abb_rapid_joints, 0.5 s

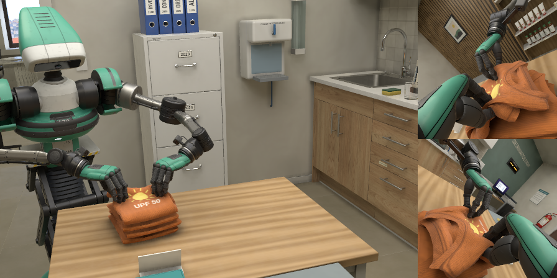R joints 83 36 -87 94 -128 23 -152, 605 38 117, 30 33 -89, 61 65 45, 2, tips 15 36 125, 23 54 127, 3 53 127, -13 49 122, -27 49 109. L joints 80 39 -75 55 139 -67 -82, 623 147 113, 6 -44 -90, -16 88 -44, 2, tips 16 -35 125, 22 -53 126, 3 -52 127, -13 -49 123, -27 -49 110. Torso joints 228. Base. Camera 1783 -343 641, -83 49 -28, 52 85 -4
T_ROB_R: MoveAbsJ [82.8,35.7,-86.9,93.6,-128.0,23.5,-151.6], vmax, fine, tool0;
T_ROB_R: g_MoveTo 2.3;
T_ROB_R: Set_thumb [14.8,35.9,125.0];
T_ROB_R: Set_index [22.8,53.9,126.7];
T_ROB_R: Set_middle [3.1,52.6,126.8];
T_ROB_R: Set_ring [-12.8,48.7,122.5];
T_ROB_R: Set_little [-27.2,49.1,109.4];
T_ROB_L: MoveAbsJ [80.1,38.7,-74.5,54.7,139.1,-66.7,-82.4], vmax, fine, tool0;
T_ROB_L: g_MoveTo 2.3;
T_ROB_L: Set_thumb [15.5,-34.7,124.7];
T_ROB_L: Set_index [21.6,-52.6,126.3];
T_ROB_L: Set_middle [3.4,-51.5,126.8];
T_ROB_L: Set_ring [-12.9,-48.8,122.7];
T_ROB_L: Set_little [-27.2,-48.9,109.6];
Set_torso [228.5];
Set_base [0.0,0.0,0.0];

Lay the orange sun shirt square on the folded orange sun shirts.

T_ROB_R: MoveAbsJ [79.3,36.2,-85.7,95.2,-133.3,23.6,-148.8], vmax, fine, tool0;
T_ROB_R: g_MoveTo 0.0;
T_ROB_R: Set_thumb [19.4,72.4,107.1];
T_ROB_R: Set_index [18.5,31.0,116.4];
T_ROB_R: Set_middle [4.9,39.9,120.1];
T_ROB_R: Set_ring [-12.5,47.3,121.8];
T_ROB_R: Set_little [-27.9,49.8,109.4];
T_ROB_L: MoveAbsJ [77.9,40.5,-74.7,57.5,139.5,-64.9,-83.5], vmax, fine, tool0;
T_ROB_L: g_MoveTo 0.0;
T_ROB_L: Set_thumb [19.6,-70.6,107.8];
T_ROB_L: Set_index [18.7,-29.8,115.4];
T_ROB_L: Set_middle [4.9,-39.2,120.4];
T_ROB_L: Set_ring [-12.5,-46.9,121.8];
T_ROB_L: Set_little [-27.0,-49.7,109.6];
Set_base [0.0,-0.1,0.0];
